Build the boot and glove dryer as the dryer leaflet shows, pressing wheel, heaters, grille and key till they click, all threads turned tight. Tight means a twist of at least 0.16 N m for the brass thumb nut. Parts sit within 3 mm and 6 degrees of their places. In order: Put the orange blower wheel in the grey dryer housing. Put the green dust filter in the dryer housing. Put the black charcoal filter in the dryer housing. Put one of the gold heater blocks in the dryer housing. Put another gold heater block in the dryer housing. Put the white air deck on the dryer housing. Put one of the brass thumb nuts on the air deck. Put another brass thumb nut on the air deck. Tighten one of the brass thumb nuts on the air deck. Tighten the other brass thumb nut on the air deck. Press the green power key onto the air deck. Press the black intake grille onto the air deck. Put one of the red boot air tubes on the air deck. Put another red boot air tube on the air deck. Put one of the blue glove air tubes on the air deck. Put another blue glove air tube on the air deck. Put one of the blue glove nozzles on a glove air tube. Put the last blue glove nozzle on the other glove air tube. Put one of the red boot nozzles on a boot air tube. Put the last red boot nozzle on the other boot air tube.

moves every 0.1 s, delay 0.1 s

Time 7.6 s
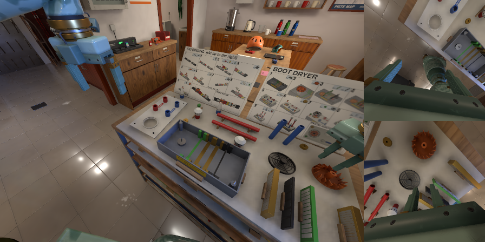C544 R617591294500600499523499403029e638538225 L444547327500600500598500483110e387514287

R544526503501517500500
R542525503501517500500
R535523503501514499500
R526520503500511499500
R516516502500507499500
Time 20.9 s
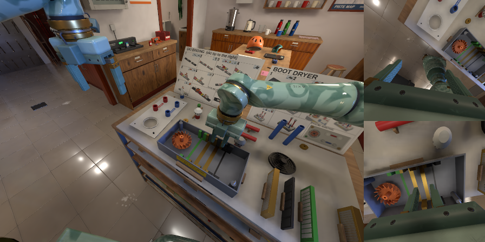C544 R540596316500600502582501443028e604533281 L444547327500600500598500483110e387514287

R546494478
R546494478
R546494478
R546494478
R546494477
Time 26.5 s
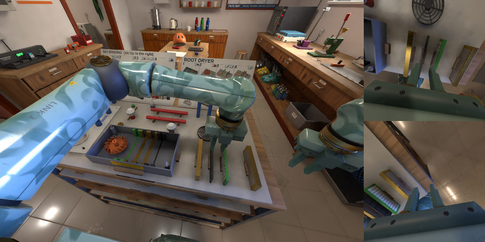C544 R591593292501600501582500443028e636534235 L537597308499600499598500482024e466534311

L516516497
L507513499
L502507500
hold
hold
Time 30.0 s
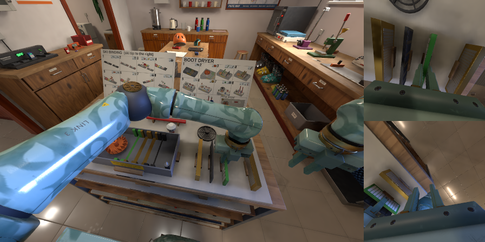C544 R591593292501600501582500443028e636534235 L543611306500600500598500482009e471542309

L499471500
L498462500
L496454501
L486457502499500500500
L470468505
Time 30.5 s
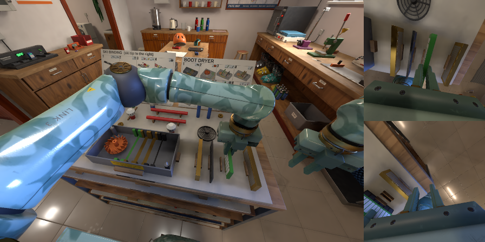C544 R591593292501600501582500443028e636534235 L541592306501600501598500482009e467529310

L457481507e457488510
L450494508e452497510
L448502509e450503508
L448505509
L448505509500500501500
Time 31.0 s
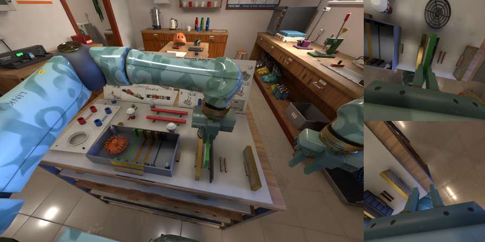C544 R591592292500600501582500443028e636534235 L517585311501600500598499482009e441526314

L447505508
L447505508
L448505509
L448505509
L448505508e453512483
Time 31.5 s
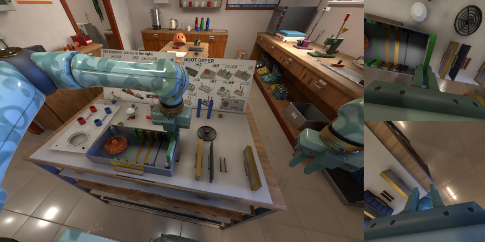C544 R591592292500600501582500443028e636534235 L489588316501600501598499482009e412529309

L448505508
L448505508
L448505508
L449505509
L454506508
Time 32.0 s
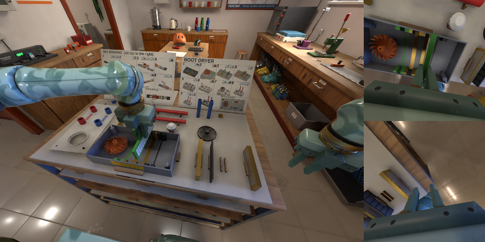C544 R591593292500600501582500443028e636534235 L458590322501600501598499482009e389535295

L462507506
L474508504
L486510502
L494509500
hold
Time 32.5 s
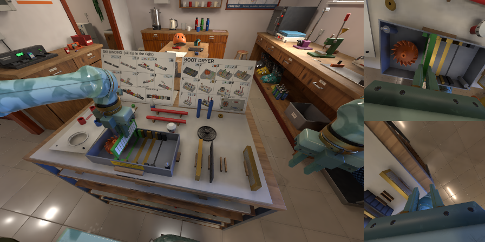C544 R591593292501600501582500443028e636534235 L445595324501600501598500482009e381538288

hold
hold
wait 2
L501500500
hold
hold
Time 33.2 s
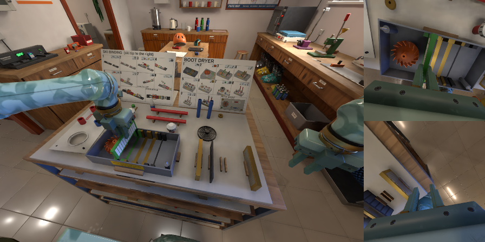C544 R591593292501600501582500443028e636534235 L445595324500600501598500482009e381538288

hold
L500500500501500500500
L500501500504500500500
L500503499505500499500
L499504499
L499504499
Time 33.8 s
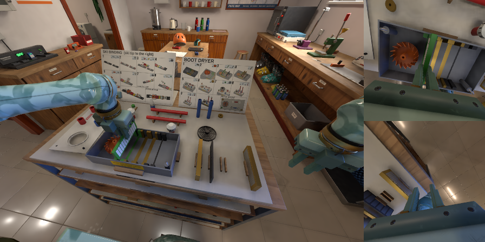C544 R591593292501600501582500443028e636534235 L445597324501600506598500482009e380539286

L500503498
L500503498499500501500
L499504499498500501500
L499505500497500500500
L500505500497500500500
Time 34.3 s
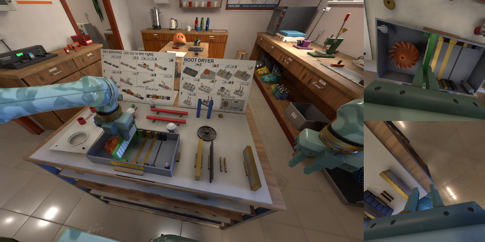C544 R591593292501600501582500443028e636534235 L445599324501600502598500482009e381540287

L500505500498500501500
L500505500498500501500
L500505500
L500505500
L500505500
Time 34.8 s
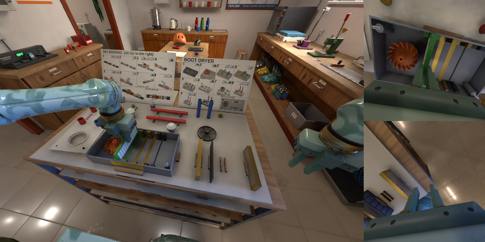C544 R591593292501600501582500443028e636534235 L445602324500600500598500482009e382541288

L500505500
L500505500
L500505499
L500505499
L500505500
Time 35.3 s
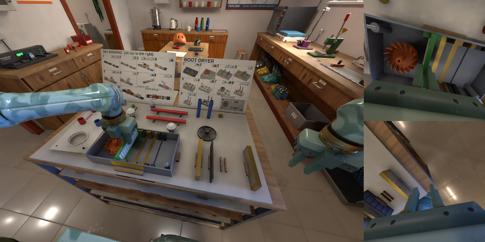C544 R591593292501600501582500443028e636534235 L445605324500600500598500482009e382543288

L500505500
L500504499
L500504499
L499505500
L499506500
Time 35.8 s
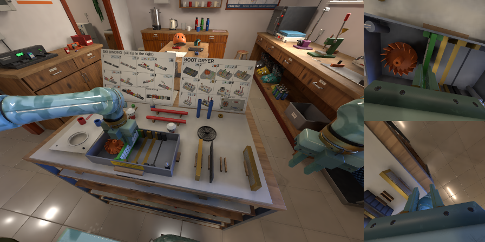C544 R591593292501600501582500443028e636534235 L445608324500600500598500482009e382544289

L500505500
L500505500
L500505499
L500504499
hold
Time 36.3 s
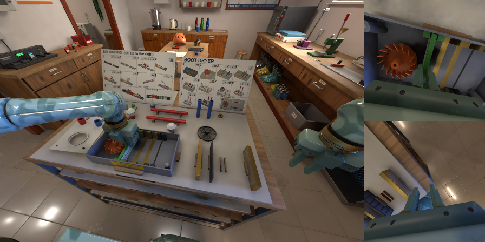C544 R591593292501600501582500443028e636534236 L445611324500600501598500482009e382545289

L500500500500500500500
hold
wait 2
L500500499
hold
L500500499499500500510
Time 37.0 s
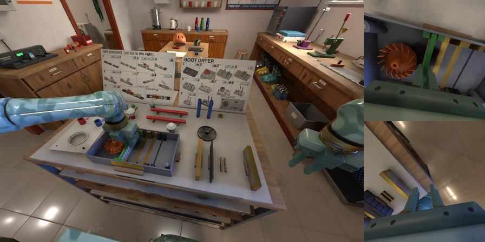C544 R591593292501600501582500443028e636534235 L445611324500600501598500482009e382545289

L499500499499500500507
L500499499
hold
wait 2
L500499500
L499494500
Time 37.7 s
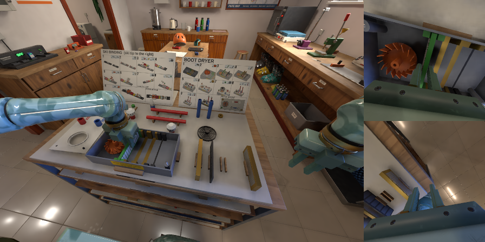C544 R591593292501600501582500443028e636534235 L445610324500600500598500482016e382545289

L500487500
L505481499
L511478497
L525483495
L540491493
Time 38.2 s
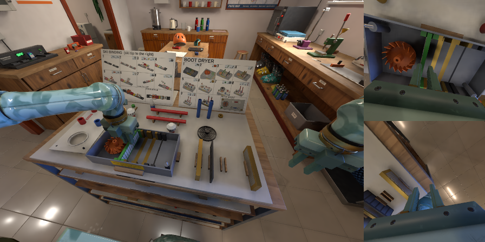C544 R591593292501600501582500443028e636534235 L449602323500600500598500482016e385541292

L548497491
L550498491
L549499491
L549499491
L549499491
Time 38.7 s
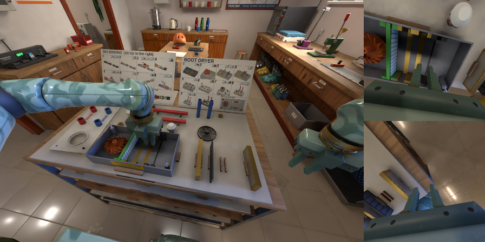C544 R591593292501600501582500443028e636534235 L475601318499600500598501482016e407538307

L549499491
L549499491
L549499491
L549499491
L549499491
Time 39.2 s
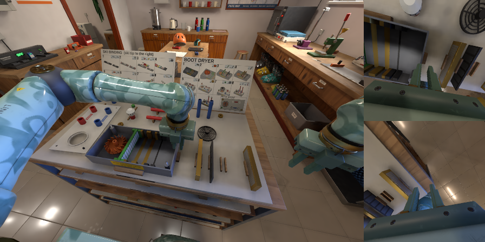C544 R591593292501600501582500443028e636534235 L503600313499600499598501482016e434536315

L548499491e545504501
L546500491
L539502493
L530503495
L518506497
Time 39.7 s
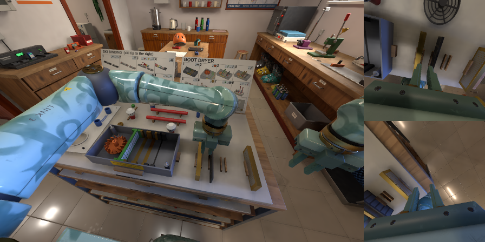C544 R591593292501600501582500443028e636534235 L527601309499600499598501482016e457537314

L508509499
L502507500500500499500
L500502500
hold
hold
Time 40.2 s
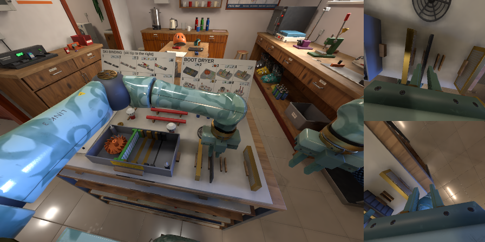C544 R591593292501600501582500443028e636534235 L531604308500600499598500482016e459539313

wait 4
L499499500
hold
hold
hold
L500507499500500499504
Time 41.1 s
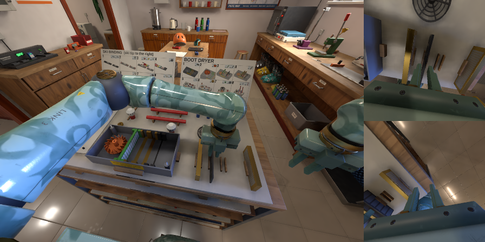C544 R591593292501600501582500443028e636534235 L531603308500600499598500482016e458539313

L501514499
L500516500
L500515500
L500513500
L500510499
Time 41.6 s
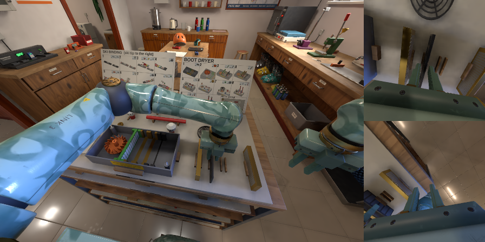C544 R591593292501600501582500443028e636534235 L531611308501600499598499482020e458545313

L500505499
L500502499
hold
hold
L500499500501500500480
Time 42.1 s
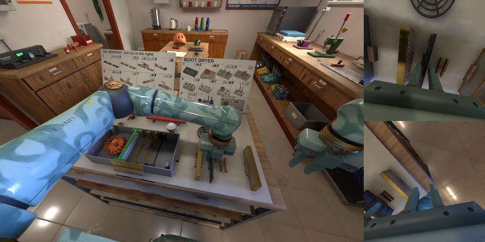C544 R591593292501600501582500443028e636534235 L531613308501600499598499482020e459546313

hold
hold
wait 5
L499498499
L499493499
L500486500
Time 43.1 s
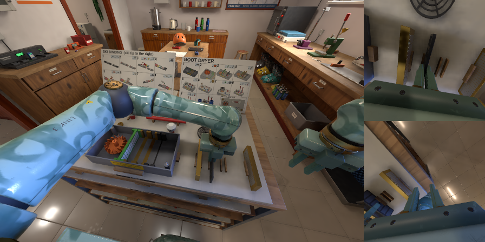C544 R591593292501600501582500443028e636534235 L531612308501600500598499482005e459544313

L500476500
L500467500
L499459500
L497453500e494473499
L487455502499500500500e487473499
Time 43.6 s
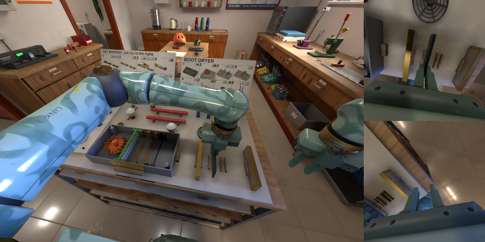C544 R591593292501600501582500443028e636534235 L531595308501600500598499482005e457532313

L475462504e475474500
L463479506e463485502
L454497508e456499503
L450507509e452508502
L450511508500500501500
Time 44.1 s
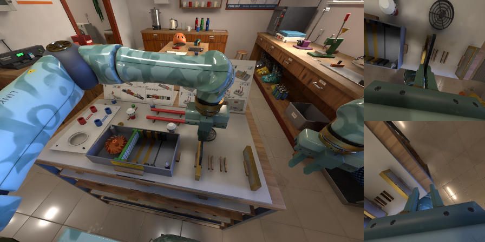C544 R591593292501600501582500443028e636534235 L513583312502600500598498482005e436527314

L450512508
L450511508
L451512508
L454513508
L461512506
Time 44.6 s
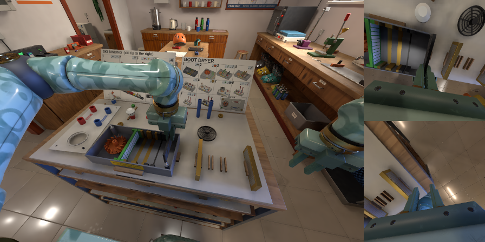C544 R591592292501600501582500443028e636534235 L486589316501600500598499482005e410532309

L470511504
L483511502
L492511501
L497507500
hold
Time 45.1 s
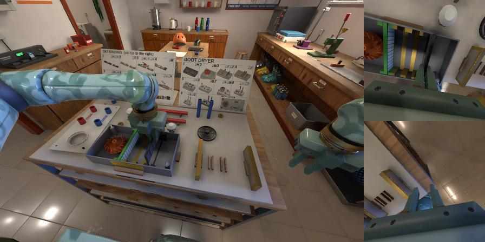C544 R591592292501600501582500443028e636534235 L474595318501600500598499482005e402536305

hold
L500500500
L501501500503500500500
L501503500505500500500
L500504500504500499500
L500505499
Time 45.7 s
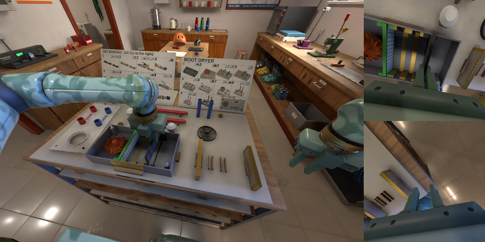C544 R591592292501600501582500443028e636534235 L475596318501600505598500482005e402537305

L500504498500500500500
L500503498e500505500
L500503499498500500500
L499504500497500500500
L500505501498500501500
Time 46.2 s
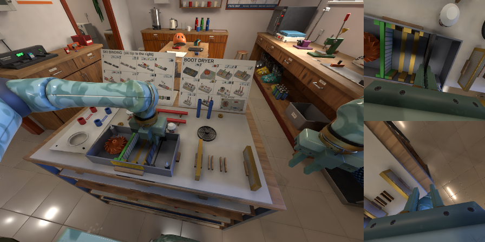C544 R591593292501600501582500443028e636534236 L475599318501600503598499482005e402540305

L500505500498500501500
L500505500498500500500
L500505500498500500500
L500505500
L500505500
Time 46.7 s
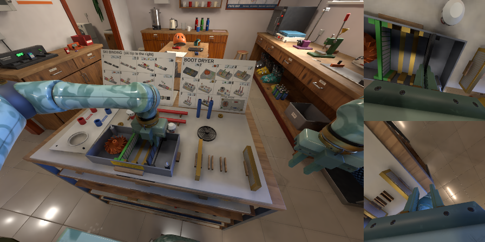C544 R591593292501600501582500443028e636534235 L475602319501600499598499482005e403541306

L500505500
L500505499
L500505499
L500505499
L499505500
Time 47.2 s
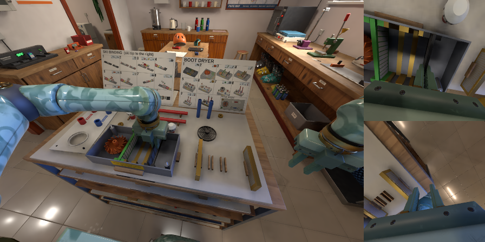C544 R591593292501600501582500443028e636534235 L475606319501600499598499482005e403543306

L499504500
L500504500
L500505499
L500506499
L500505500
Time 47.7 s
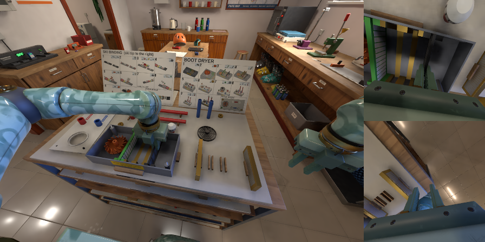C544 R591593292501600501582500443028e636534235 L475609319501600499598499482005e403545306

L500505500
L500505499
L500505499
L500504500
L499503499
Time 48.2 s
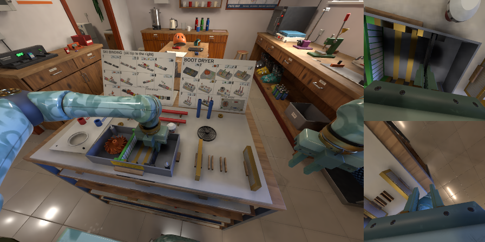C544 R591593292501600501582500443028e636534236 L475611319501600500598499482005e403547306

hold
L500500500500500500500
hold
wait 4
L499500499500500500510
L499500499500500500507
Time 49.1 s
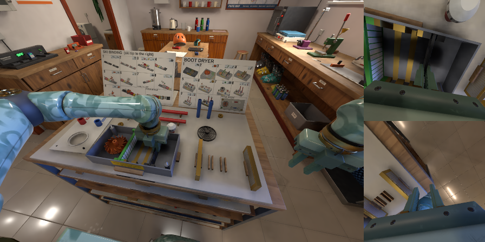C544 R591593292501600501582500443028e636534235 L475611319501600500598499482005e403547305

L500499499
hold
L500499500
hold
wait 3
L500494500
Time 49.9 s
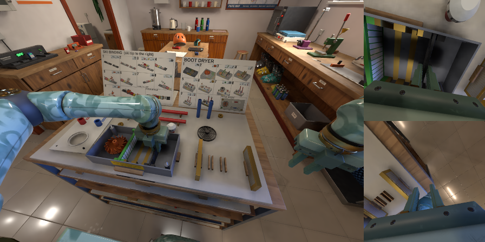C544 R591593292501600501582500443028e636534235 L475611319501600500598499482012e403547305

L500487500
L504480499
L511476497
L526481495
L541490492
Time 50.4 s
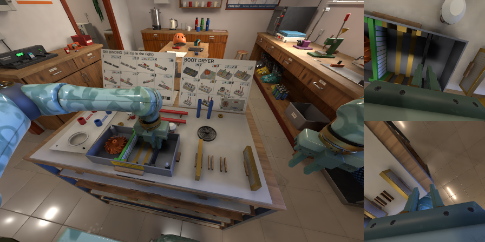C544 R591593292501600501582500443028e636534236 L481602318501600500598499482012e408540308

L549496491
L551498491
L550499490500500500500
L548499490e549501506
L542501492
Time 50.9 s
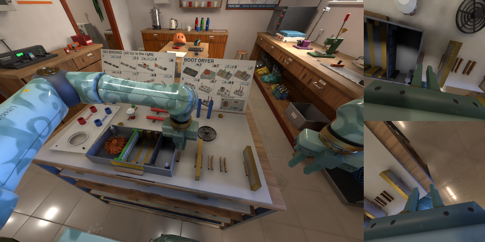C544 R591593292501600501582500443028e636534235 L505600313500600499598500482012e436538315

L534503494
L521506496
L510509498
L503507499
hold
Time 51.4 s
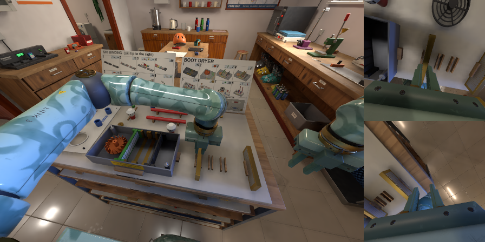C544 R591593292501600501582500443028e636534236 L519604311500600499598500482012e446540315

hold
hold
L500507500500500500518
L500515500
L500517500501500499500
